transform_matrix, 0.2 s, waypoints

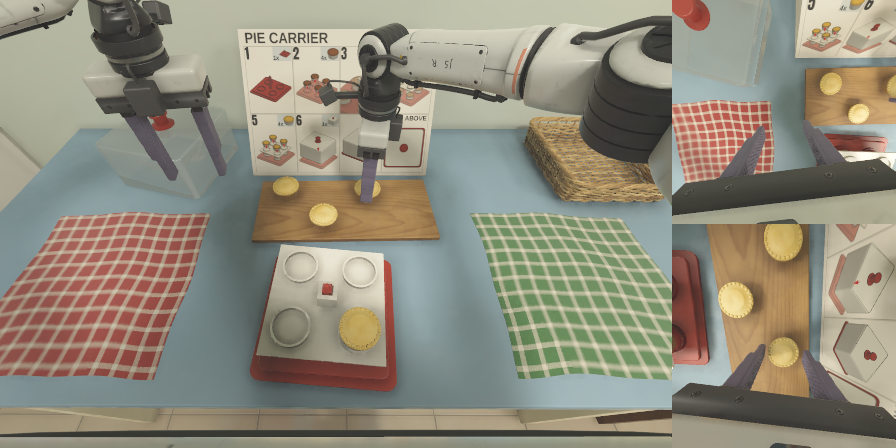R 590 -70 869, -1 0 -100, 98 -18 -1, 68. L 512 234 979, 1 0 -100, 14 -99 1, 70. Base. Head 0 52. Camera 145 0 1298, 62 0 -79, 0 -100 0
right matrix: 0.180 0.984 -0.007 0.590 0.984 -0.180 0.000 -0.070 -0.001 -0.007 -1.000 0.869; gripper: 0.068
left matrix: 0.991 0.137 0.006 0.512 0.137 -0.991 -0.005 0.234 0.005 0.005 -1.000 0.979; gripper: 0.070
base: 0.000 0.000 0.000
head: -0.001 0.908

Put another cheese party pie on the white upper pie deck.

right matrix: 0.180 0.984 -0.003 0.590 0.984 -0.180 0.001 -0.069 0.001 -0.003 -1.000 0.853
left matrix: 0.990 0.138 0.005 0.512 0.138 -0.990 -0.005 0.234 0.004 0.005 -1.000 0.979
head: -0.003 0.908
